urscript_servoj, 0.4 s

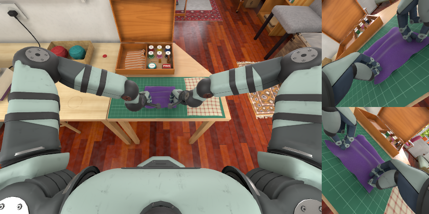R joints 106 27 48 118 30 33 -19, 463 -64 765, -6 20 -98, 98 18 -3, 4, tips 12 30 105, 20 48 105, 5 46 104, -8 34 55. L joints 103 21 55 118 52 39 6, 456 62 764, -2 -16 -99, -100 -4 3, 0, tips 12 -43 100, 20 -42 104, 5 -47 103, -8 -34 54. Torso joints 652. Base. Head 0 62. Camera 118 -1 1366, 47 0 -88, 0 -100 0
servoj([1.8467, 0.4788, 0.8328, 2.0531, 0.5259, 0.5796, -0.3379]) # right
rq_move(241) # right
set_thumb([0.012, 0.030, 0.105]) # right
set_index([0.020, 0.048, 0.105]) # right
set_middle([0.005, 0.046, 0.104]) # right
set_ring([-0.008, 0.034, 0.055]) # right
servoj([1.7913, 0.3616, 0.9635, 2.0619, 0.9115, 0.6815, 0.1042]) # left
rq_move(255) # left
set_thumb([0.012, -0.043, 0.100]) # left
set_index([0.020, -0.042, 0.104]) # left
set_middle([0.005, -0.047, 0.103]) # left
set_ring([-0.008, -0.034, 0.054]) # left
set_torso([0.652])
set_base([0.000, 0.000, 0.0000])
set_head([-0.0011, 1.0836])

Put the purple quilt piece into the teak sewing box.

servoj([1.8918, 0.4839, 0.8463, 2.0710, 0.5589, 0.5475, -0.3068]) # right
rq_move(233) # right
set_thumb([0.012, 0.031, 0.104]) # right
set_middle([0.006, 0.052, 0.107]) # right
servoj([1.8387, 0.3669, 0.9832, 2.0840, 0.9445, 0.6394, 0.1325]) # left
rq_move(242) # left
set_thumb([0.012, -0.030, 0.104]) # left
set_index([0.020, -0.048, 0.106]) # left
set_middle([0.005, -0.048, 0.105]) # left
set_ring([-0.009, -0.034, 0.056]) # left
set_base([0.000, 0.000, 0.0001])
